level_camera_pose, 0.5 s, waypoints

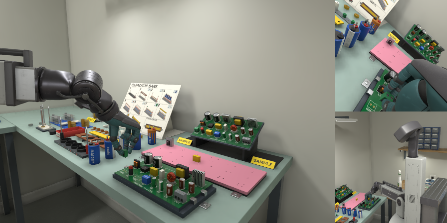R -133 233 616, 0 100 1, 68 -1 74, 9, tips 15 36 121, 23 59 122, 6 60 123, -8 28 64, -17 31 57. Base. Camera 312, 0 18 98, 100 0 0
R467558404500600501568499574009t500500500i500500500m500500500r500500500l500500500 B500500500

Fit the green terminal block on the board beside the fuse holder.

R466569404501600502570497572000t501510496i499495499m500495498r500500499l501500501
